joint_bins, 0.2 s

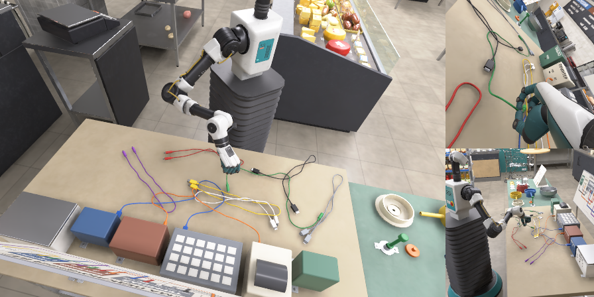R joints -12 49 124 30 -62 7, 412 -378 45, 7 -21 -98, 96 29 0, 0, tips 19 39 106, 23 50 108, 7 45 63, -10 43 56, -22 42 51. Torso joints 328. Base. Camera 899 -759 910, -54 38 -75, 51 86 7

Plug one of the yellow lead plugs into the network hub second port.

134 106 129 100 107 143 0 128 128 128 128 128 128 128 128 128 128 128 128 128 128 128 128 128 128 128
